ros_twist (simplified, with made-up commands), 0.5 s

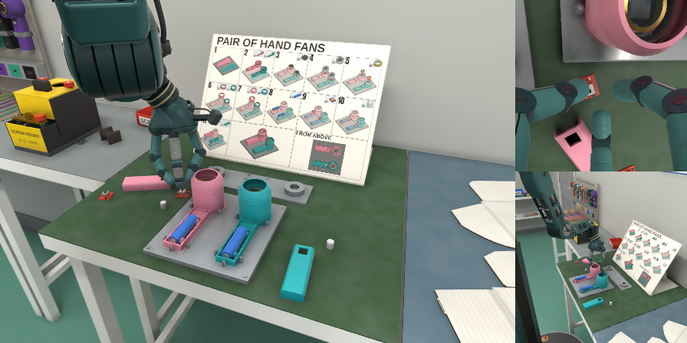R 281 282 45, -15 -24 -96, -99 5 14, 25, tips 0 -21 152, 17 10 152, -18 10 152. Base. Camera -22 -266 422, 59 62 -51, 72 -69 0

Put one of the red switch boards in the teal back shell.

twist: {linear: {x: 0.001, y: -0.001, z: -0.015}, angular: {x: 0.00, y: 0.00, z: 0.04}}
gripper: {position: 0.025}
thumb: {thumb_x: 0.000, thumb_y: 0.000, thumb_z: 0.000}
index: {index_x: 0.000, index_y: 0.000, index_z: 0.000}
middle: {middle_x: 0.000, middle_y: 0.000, middle_z: 0.000}
cmd_vel: {linear: {x: 0.000, y: 0.000}, angular: {z: 0.000}}
